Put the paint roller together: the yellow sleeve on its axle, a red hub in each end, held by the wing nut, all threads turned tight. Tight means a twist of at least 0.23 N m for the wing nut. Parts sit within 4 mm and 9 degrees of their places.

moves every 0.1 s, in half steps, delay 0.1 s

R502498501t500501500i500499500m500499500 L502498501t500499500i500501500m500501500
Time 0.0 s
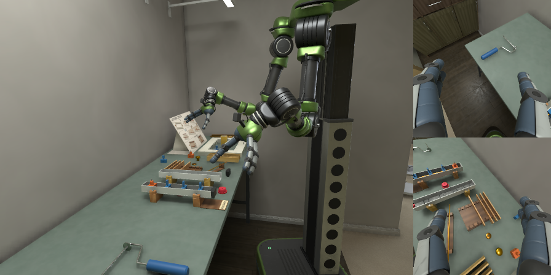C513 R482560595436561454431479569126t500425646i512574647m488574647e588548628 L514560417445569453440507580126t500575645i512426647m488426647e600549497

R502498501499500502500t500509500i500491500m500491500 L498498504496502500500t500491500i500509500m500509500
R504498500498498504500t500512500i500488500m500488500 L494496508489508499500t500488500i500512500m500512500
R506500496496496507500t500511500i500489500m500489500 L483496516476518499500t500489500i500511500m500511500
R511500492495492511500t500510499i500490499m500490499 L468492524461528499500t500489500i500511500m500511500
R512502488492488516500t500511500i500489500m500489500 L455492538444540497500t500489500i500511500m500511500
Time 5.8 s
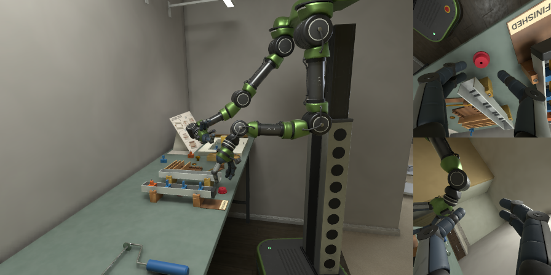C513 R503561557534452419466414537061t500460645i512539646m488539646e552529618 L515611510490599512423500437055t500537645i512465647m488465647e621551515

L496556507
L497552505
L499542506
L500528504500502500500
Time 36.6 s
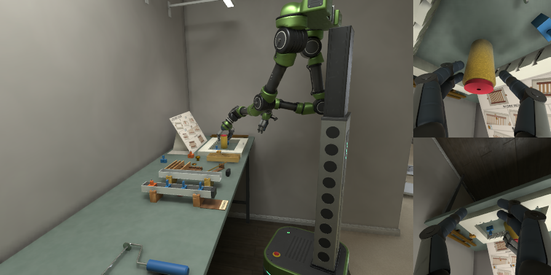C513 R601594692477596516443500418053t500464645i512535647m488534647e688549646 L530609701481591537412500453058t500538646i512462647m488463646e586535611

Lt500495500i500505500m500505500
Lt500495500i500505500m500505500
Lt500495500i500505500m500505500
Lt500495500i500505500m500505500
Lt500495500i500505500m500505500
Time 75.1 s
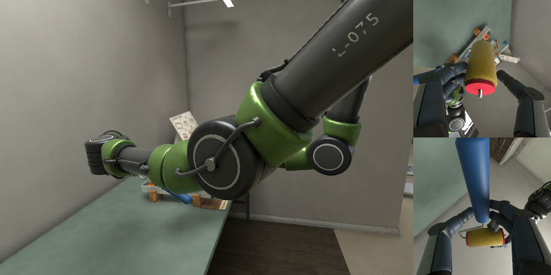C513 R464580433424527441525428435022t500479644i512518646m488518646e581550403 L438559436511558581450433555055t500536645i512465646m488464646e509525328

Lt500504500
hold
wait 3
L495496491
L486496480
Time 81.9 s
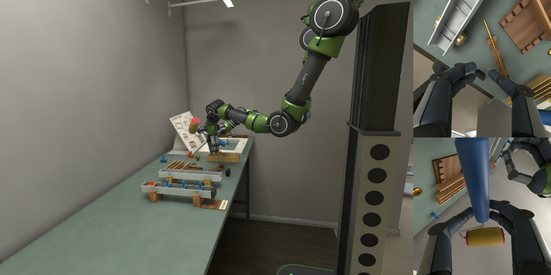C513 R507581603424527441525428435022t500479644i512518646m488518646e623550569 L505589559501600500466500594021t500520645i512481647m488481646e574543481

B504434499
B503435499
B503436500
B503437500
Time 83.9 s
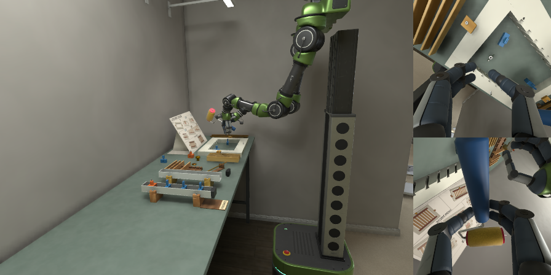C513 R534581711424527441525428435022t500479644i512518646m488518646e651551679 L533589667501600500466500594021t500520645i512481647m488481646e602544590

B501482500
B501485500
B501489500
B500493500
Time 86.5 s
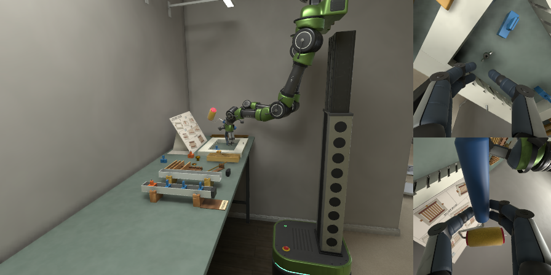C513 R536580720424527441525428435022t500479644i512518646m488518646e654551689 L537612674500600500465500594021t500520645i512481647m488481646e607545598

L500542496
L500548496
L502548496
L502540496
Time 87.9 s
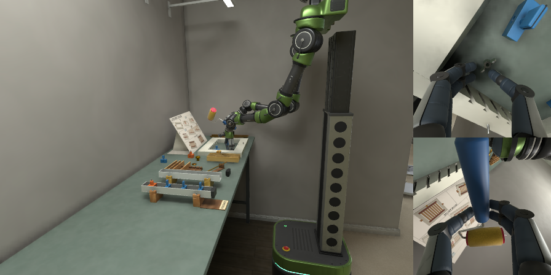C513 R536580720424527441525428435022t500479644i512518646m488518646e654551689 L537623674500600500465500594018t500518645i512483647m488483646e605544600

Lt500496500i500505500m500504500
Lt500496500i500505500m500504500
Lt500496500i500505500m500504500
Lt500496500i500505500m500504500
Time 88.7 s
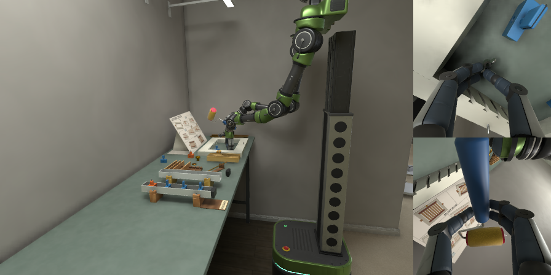C513 R536580720424527441525428435022t500479644i512518646m488518646e654551689 L537623674500600500465500594000t500510645i512493647m488491646e605544600

L502484496t500498499i500503499m500501499
L502468496t500498498i500505498m500501499
L501452498500502500500
L501430498t500496499i500506498m500502500
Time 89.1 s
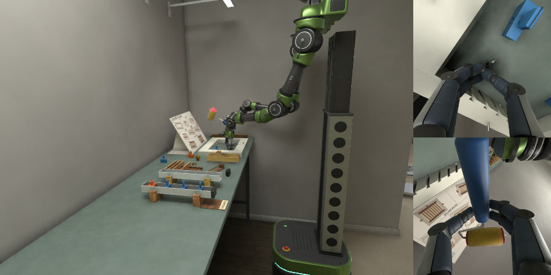C513 R536580720424527441525428435022t500479644i512518646m488518646e654551689 L537622674500600500465500594000t500508645i512494647m488495646e606544600

L501404498500500500500
L500382500502498501500
L500370504505498503500
L498362508509498504500m500501499
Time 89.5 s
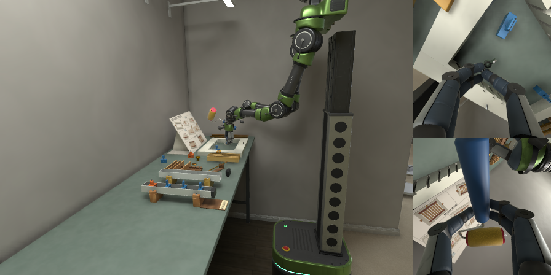C513 R536580720424527441525428435022t500479644i512518646m488518646e654551689 L537608674499600501465499594000t500507645i512495647m488496646e607545598

L497360512511498505500t500496498i500506497
L493360514513496506500
L491360518515496505500
L488362525519494507500
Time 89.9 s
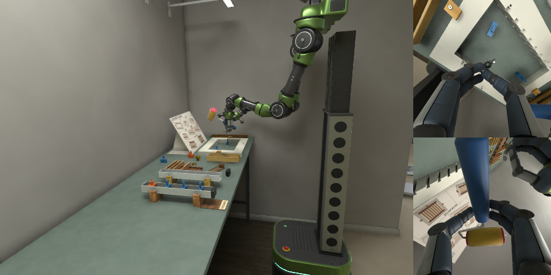C513 R536580720424527441525428435022t500479644i512518646m488518646e654551689 L536586676496600506464493593000t500507645i512495647m488496645e608545598

L484364532524494510500
L482374542530492512500
L476384553536492513500
L472400562540490513500
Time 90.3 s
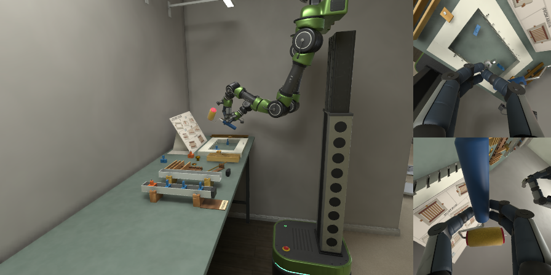C513 R536580720424527441525428435022t500479644i512518646m488518646e654551689 L533564682491598518461480590000t500507645i512495647m488496645e605544601

L469414567544490515500
L467428571546490516500
L467436571546490516500
L470452570539490515500
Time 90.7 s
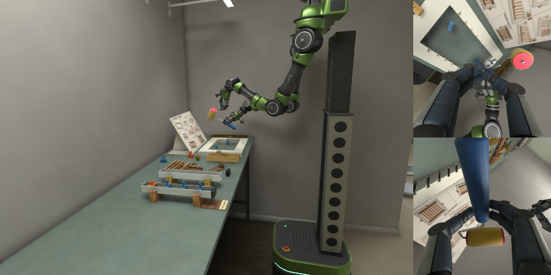C513 R536580720424527441525428435022t500479644i512518646m488518646e654551689 L528549693482590539459457581000t500507645i512495647m488496645e603542603

L472474566532492511500
L475500561522494509500
L477522556515496505500
L482534545
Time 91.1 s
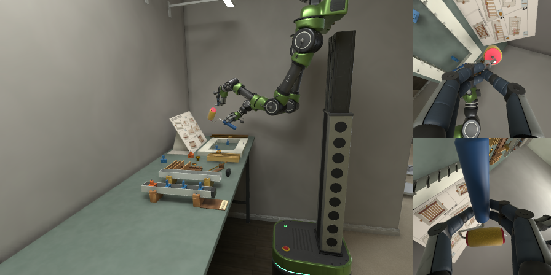C513 R536580720424527441525428435022t500479644i512518646m488518646e654551689 L522543705474580555459440569000t500507645i512495647m488496645e602541606

L488534534
L494524522
hold
hold
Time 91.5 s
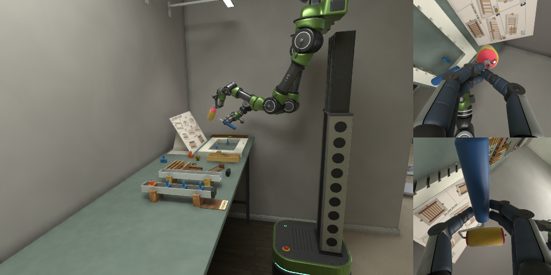C513 R536580720424527441525428435022t500479644i512518646m488518646e654551689 L519549713473578557459437566000t500507645i512495647m488496645e600539608

hold
hold
B500501500
B501505501
B501510502
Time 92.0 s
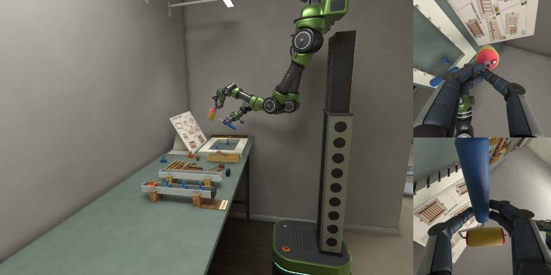C513 R536580720424527441525428435022t500479644i512518646m488518646e654551689 L519549713473578557459437566000t500507645i512495647m488496645e600539608

B502515503
B502520504
L501498494 B503525505
B503530506
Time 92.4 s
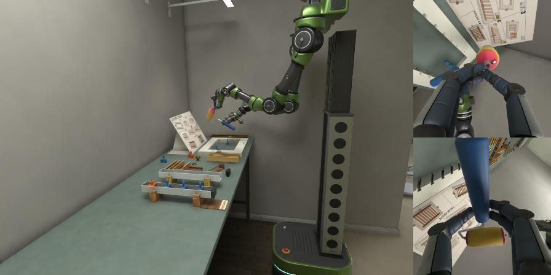C513 R533580713424527440526428435022t500479644i512518646m488518646e651551683 L516549706472578557459437566000t500507645i512495647m488496645e598539602

B503534507
B503539508
B504543509
B505547509
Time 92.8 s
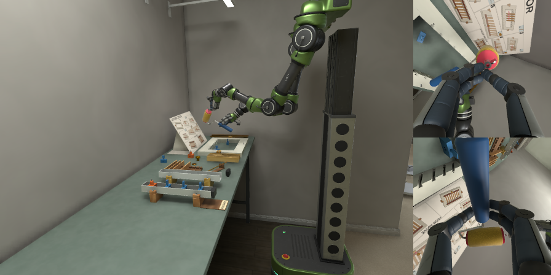C513 R524581694426527439527428436022t500479644i512518646m488518646e641551664 L507549687471578556457437565000t500507645i512495647m488496645e591539582

B505551510
B505555511
B505558512
B506560513
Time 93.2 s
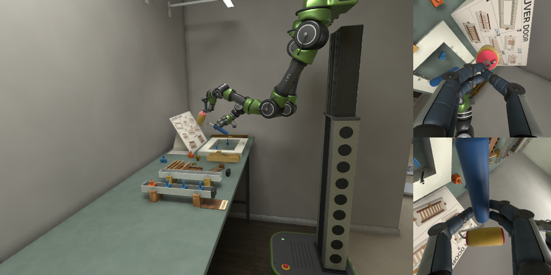C513 R515581672427527437529428437022t500479644i512518646m488518646e633551648 L498549664469578555455437564000t500507645i512495647m488496645e585539564

B506563513
B507566513
B507569514
B507570515
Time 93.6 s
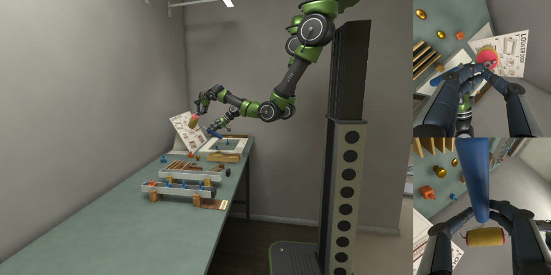C513 R501581635430527433532428438022t500479644i512518646m488518646e619551613 L485549627467578554453437562000t500507645i512495647m488496645e575539527

B507571515
Ri500474487m500472486 B507573514
B507574514
B507574515
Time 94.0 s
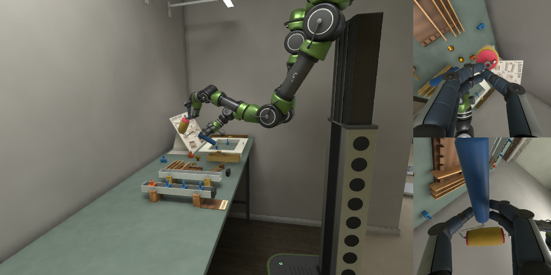C513 R490581603433527431534428439022t500479644i512518646m488518646e610551589 L474549594465578553450437560000t500507645i512495647m488496645e569539502

B508573515
B508573515
B507573515
B507572514
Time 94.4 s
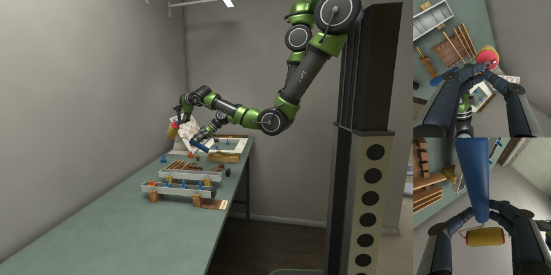C513 R478580560437527427537428441022t500479645i512518646m488517646e597550548 L462549549462577551447437557000t500507645i512495647m488496645e561539459

B507570514
B507568514
B507567514
B506564513
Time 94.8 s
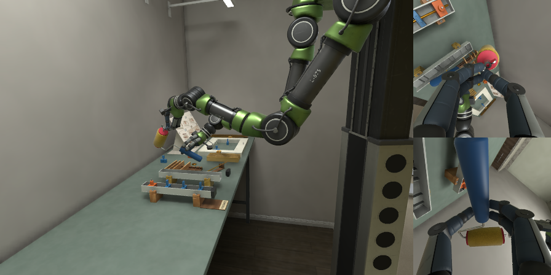C513 R470580527439527425540428442022t500479645i512518646m488517646e590550525 L455549516460577549445437555000t500507645i512495647m488496645e557539434

B506561512
B506558512
B505556512
B505552510
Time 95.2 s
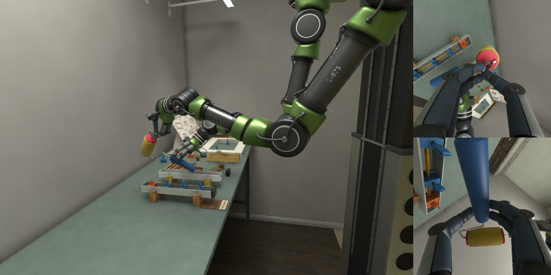C513 R463580495442527423542428444022t500479645i512518646m488517646e583550497 L449549484458577548443437553000t500507645i512495647m488496645e554539405

B505548509
B505544509
B504540508
B504535507
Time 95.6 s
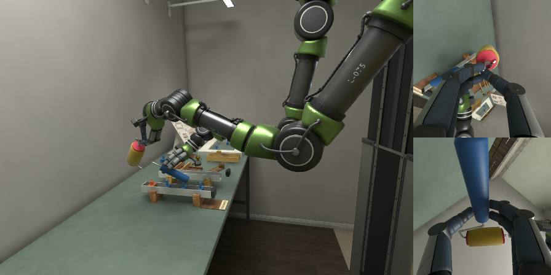C513 R458581466445527421543428445022t500479645i512518646m488517646e579550469 L444549454457578546441437551000t500507645i512495647m488496645e553539377

B503530506
B502525505
B502520504
B502516503
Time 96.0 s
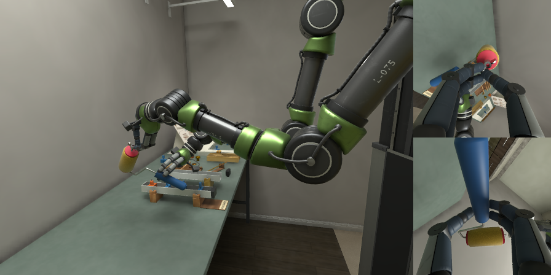C513 R457580450446527420544428446022t500479645i512518646m488517646e577550457 L443549438456577546440437550000t500507645i512495647m488496645e552539364

B502511502
B501505501
hold
hold
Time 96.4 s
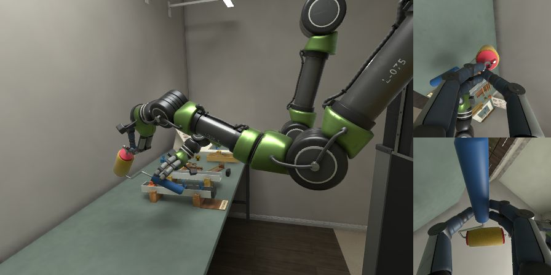C513 R456580445447527420545428446022t500479645i512518646m488517646e576550454 L442549433456577545440437549000t500507645i512495647m488496645e552539361

hold
hold
hold
hold
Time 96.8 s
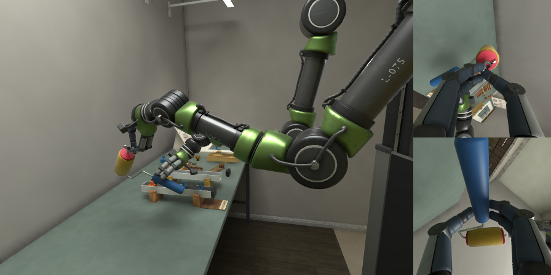C513 R456581446447527420545428447022t500479645i512518646m488517646e576550455 L442549434456578545440437550000t500507645i512495647m488496645e552539361

hold
hold
hold
hold
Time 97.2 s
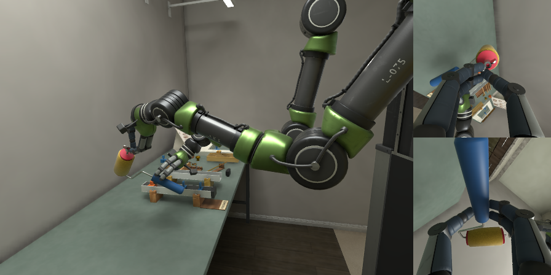C513 R456580446447527420545428446022t500479645i512518646m488517646e576550454 L442549434456577545440437549000t500507645i512495647m488496645e552539361

hold
hold
L503500499502502501500
L503500499506502501500
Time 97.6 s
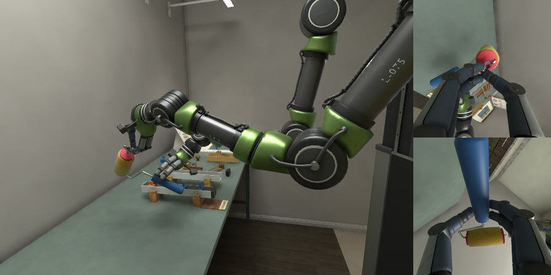C513 R456581446447527420545428446022t500479645i512518646m488517646e576550454 L442549434456578545440437550000t500507645i512495647m488496645e552539361

L502502501506504501500
L500502500508504502500
hold
Lt500497499i500507497
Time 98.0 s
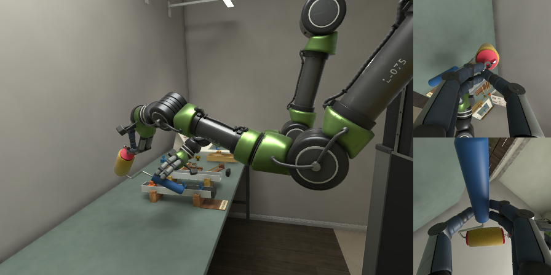C513 R456581446447527420545428446022t500479645i512518646m488517646e576550454 L442550434456576549442435548000t500507645i512495647m488496645e552539361

hold
hold
hold
L504500497498500499500
L503502499
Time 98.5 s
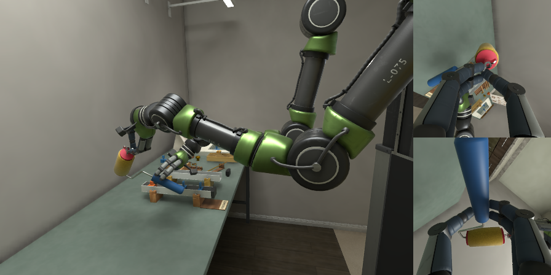C513 R456581446447527420545428446022t500479645i512518646m488517646e576550454 L442550434456575550442434548000t500507645i512495647m488496645e552539360

L503502499
L502502501498500499500
L502502501
hold
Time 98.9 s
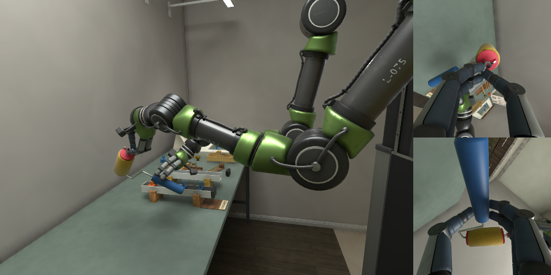C513 R456581446447527420545428446022t500479645i512518646m488517646e576550454 L442551434457576549441435549000t500507645i512495647m488496645e552539361

hold
L501498498
L500498500
hold
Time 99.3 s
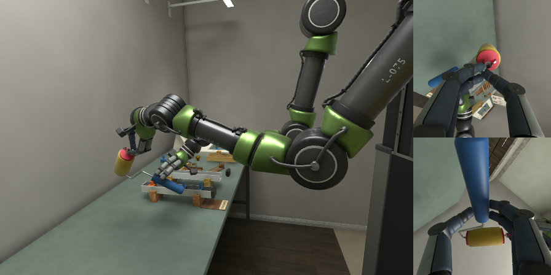C513 R456581446447527420545428446022t500479645i512518646m488517646e576550454 L441551435457576549441436549000t500507645i512496647m488496645e551539361

L501498498
hold
L502500496
hold
L504500497
hold
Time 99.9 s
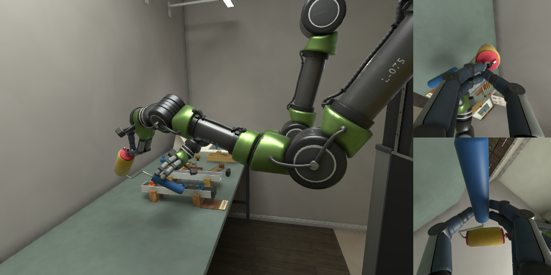C513 R456581446447527420545428446022t500479645i512518646m488517646e576550454 L441551435457576549441436549000t500507645i512496647m488496645e551539361

L504498500
hold
L502498501
Rt500531485i500475488
L500502500
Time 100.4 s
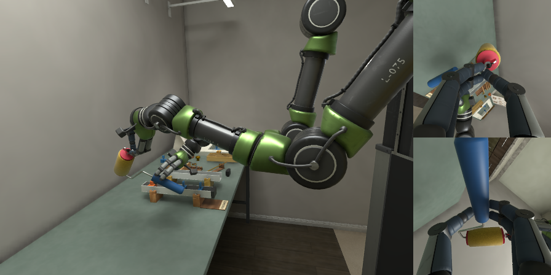C513 R456581446447527420545428446022t500479645i512517646m488517646e576550454 L441551435457576549441436549000t500507645i512496647m488496645e551539361

L500504500
hold
hold
hold
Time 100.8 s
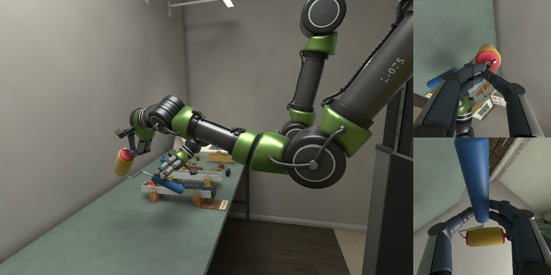C513 R456581446447527420545428446022t500479645i512518646m488517646e576550454 L441552435457576548441436549000t500507645i512496647m488496645e551538361

L501500498504500502500
L501502498505500503500
L500504500507500504500
L500504500506504505500
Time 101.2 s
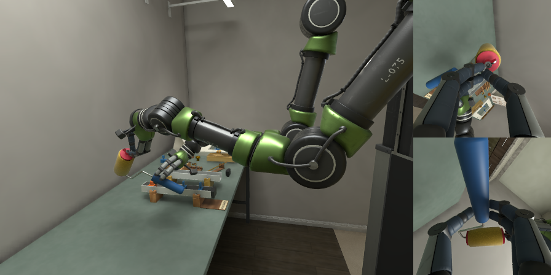C513 R456581446447527420545428446022t500479645i512518646m488518646e576550454 L441552436457575549442435548000t500507645i512496647m488496645e551539361

L502504496497516514500
L502506492483532525500
L501506489469554540500
L500506487457572550500
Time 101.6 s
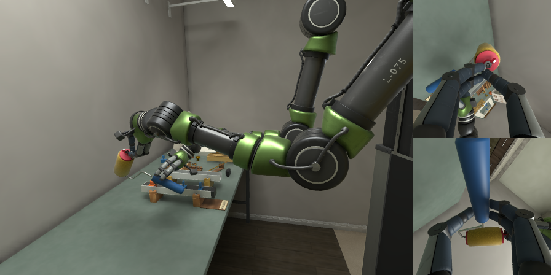C513 R456581446447527420544428446022t500479645i512518646m488517646e576550454 L440553435455573552453432556000t500508645i512496647m488496645e550539360

L496504485451584559500
L495502484449588564500
L492500485448590566500
R503496499 L491498487448590566500
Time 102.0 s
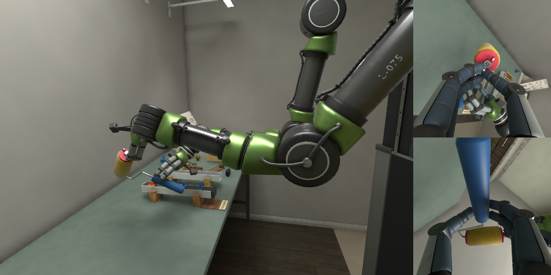C513 R456581446447527420544428446022t500479645i512518646m488517646e576550454 L439555433455573551505445583000t500508646i512496647m488496645e543534359

R505492507504494497500 L490496488446592565500
R506486514508488493500 L488494488446590565500
R506480523512480488500 L487492491445590562500
R505478527513476486500 L486492493445590562500
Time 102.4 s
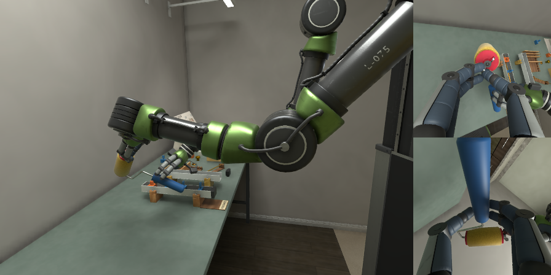C513 R456580447449529419544428446022t500479645i512518646m488517646e575550455 L438555432455572552556477580000t500508646i512496647m488496645e535528360

R503476530514474485500 L485488495444590564500
R503476530515474483500 L486488497444590564500
R501474530515474483500 L488486501444588564500
R499472529515474483500 L492484503442588563500
